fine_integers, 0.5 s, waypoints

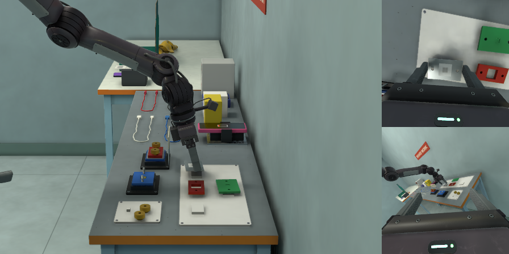R 307 -183 249, 51 86 -7, 76 -49 -44, 110. L 540 445 39, 23 9 -97, 35 -94 0, 80. Base. Camera 963 -1161 651, -25 92 -29, 96 26 0
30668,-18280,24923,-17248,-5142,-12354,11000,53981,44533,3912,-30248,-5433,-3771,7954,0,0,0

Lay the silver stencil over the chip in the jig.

30615,-18375,24932,-17255,-5154,-12362,11000,46563,37419,6105,-30324,-5357,-3812,7362,-67,67,1
